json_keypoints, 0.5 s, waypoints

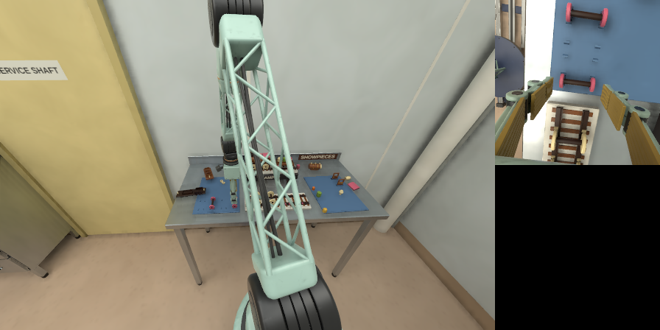R 509 -395 988, 0 -1 -100, 62 -78 0, 92. Base. Camera 31 138 1691, 48 -67 -57, -81 -58 0
{"arm": {"points": [509.9, -394.7, 1107.8, 474.4, -351.6, 987.7, 544.2, -439.2, 987.9]}, "base": [0.0, 0.0, 0.000]}

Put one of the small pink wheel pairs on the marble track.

{"arm": {"points": [509.0, -394.9, 1060.9, 474.1, -351.4, 940.8, 543.9, -439.0, 941.0]}, "base": [0.1, 0.1, 0.000]}
